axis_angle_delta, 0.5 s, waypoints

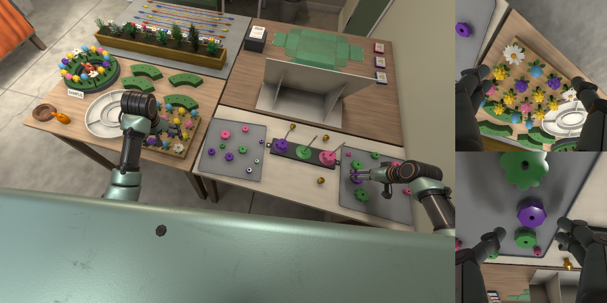R 428 -526 60, 30 2 -95, -4 100 0, 69, tips 0 -44 146, 12 43 147, -12 42 147. L 451 290 172, 10 5 -99, -43 90 0, 112, tips 0 65 145, 12 -64 147, -12 -64 147. Base. Camera 114 5 815, 43 5 -90, 10 -99 0

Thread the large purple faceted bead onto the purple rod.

right position: 0.0 0.0 -2.9; rotation: 0.08 -0.66 -0.75 0.6; gripper: 5.9; thumb: 0.0 0.7 0.0; index: 0.0 -0.7 0.0; middle: 0.0 -0.7 0.0
left position: 0.0 0.0 0.0; gripper: 11.2; thumb: 0.0 0.0 0.0; index: 0.0 -0.1 0.0; middle: 0.0 -0.1 0.0
base: 0.0 0.0 0.0
